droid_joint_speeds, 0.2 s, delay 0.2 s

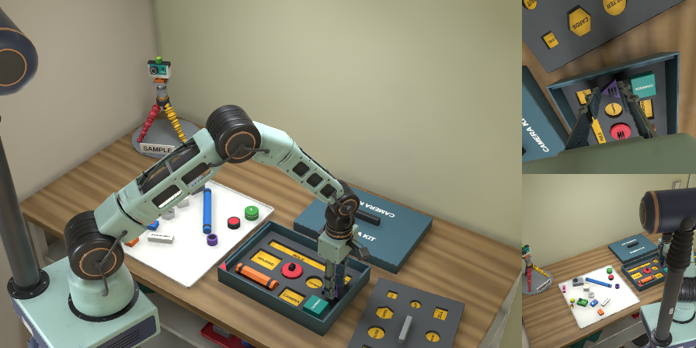R joints 19 52 1 87 -1 41 57, 563 -178 45, 0 0 -100, -97 -26 0, 39. Torso joints 397. Base. Camera -359 -1008 1307, 51 62 -59, 77 -64 -1

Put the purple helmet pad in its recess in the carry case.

[0.00, 0.01, 0.00, 0.00, 0.00, -0.01, 0.00, 0.79, 0.000, 0.000, 0.000, 0.00]
